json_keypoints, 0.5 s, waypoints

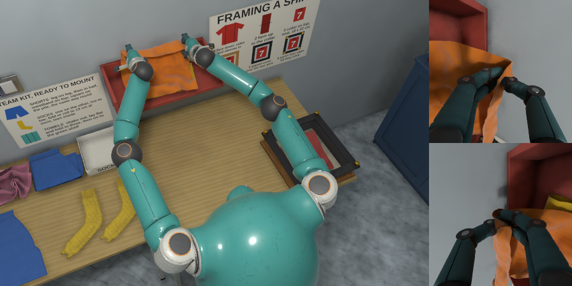R 807 -95 460, 91 2 -42, -41 -1 -91, 0, tips 0 -2 141, 12 8 145, -12 6 145. L 807 126 480, 91 -1 -41, 41 1 91, 0, tips 0 3 142, 12 -4 144, -12 -4 144. Base. Camera -374 307 1491, 53 -25 -81, -41 -91 1
{"right": {"points": [697.9, -97.8, 510.2, 811.2, -95.0, 469.5, 802.9, -95.1, 451.3], "thumb": [0.0, -2.1, 141.3], "index": [11.5, 7.9, 145.5], "middle": [-11.5, 6.5, 145.1]}, "left": {"points": [697.9, 127.3, 529.4, 811.3, 126.5, 488.7, 803.0, 126.3, 470.5], "thumb": [0.0, 2.7, 141.7], "index": [11.5, -3.8, 144.3], "middle": [-11.5, -4.2, 144.3]}, "base": [0.0, 0.0, 0.000]}

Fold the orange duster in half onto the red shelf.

{"right": {"points": [669.6, -93.0, 519.5, 776.3, -89.9, 463.8, 765.6, -90.0, 446.9], "thumb": [0.0, 12.5, 133.1], "index": [11.5, -7.8, 137.1], "middle": [-11.5, -8.4, 137.6]}, "left": {"points": [670.5, 131.9, 535.1, 776.5, 131.5, 478.0, 765.6, 131.4, 461.3], "thumb": [0.0, -12.4, 132.5], "index": [11.5, 10.1, 137.4], "middle": [-11.5, 8.6, 137.9]}}
